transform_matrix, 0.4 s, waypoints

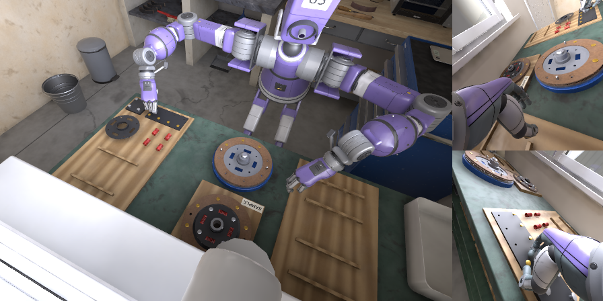R 378 -482 10, 0 -1 -100, 86 51 0, 10, tips 17 29 106, 18 65 107, 6 43 74, -10 40 66. L 522 188 72, 0 0 -100, -69 72 0, 43, tips 14 -18 124, 23 -75 126, 6 -76 126, -10 -40 66. Base. Camera 960 51 730, -57 -17 -80, -39 92 7
right matrix: -0.509 0.861 -0.002 0.378 0.861 0.509 -0.006 -0.482 -0.004 -0.004 -1.000 0.010; gripper: 0.010; thumb: 0.017 0.029 0.106; index: 0.018 0.065 0.107; middle: 0.006 0.043 0.074; ring: -0.010 0.040 0.066
left matrix: -0.721 -0.693 0.000 0.522 -0.693 0.721 0.004 0.188 -0.003 0.002 -1.000 0.072; gripper: 0.043; thumb: 0.014 -0.018 0.124; index: 0.023 -0.075 0.126; middle: 0.006 -0.076 0.126; ring: -0.010 -0.040 0.066
base: 0.000 0.000 0.000

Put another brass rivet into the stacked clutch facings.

right matrix: -0.516 0.856 0.000 0.377 0.856 0.516 -0.002 -0.482 -0.002 -0.001 -1.000 0.011; middle: 0.007 0.044 0.074
left index: 0.023 -0.076 0.126
